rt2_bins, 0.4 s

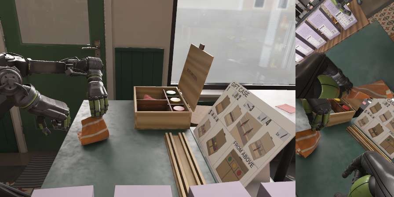R 392 -218 984, -8 17 -98, 91 42 0, 19, tips 15 23 124, 15 71 126, 6 44 74, -10 41 66, -22 39 59. L 475 -5 927, 3 -15 -99, -21 97 -15, 0, tips 12 -41 125, 20 -45 124, 4 -50 127, -13 -48 121, -28 -49 109. Base. Camera 614 -832 1347, 9 92 -38, 100 -8 4

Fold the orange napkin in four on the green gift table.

0 128 128 128 128 128 128 203 128 128 128 128 128 128 128 128 128 128 128 128 128 128 128 132 111 139 146 132 128 255 128 128 128 128 128 128 128 128 128 128 128 128 128 128 128 128 128 128
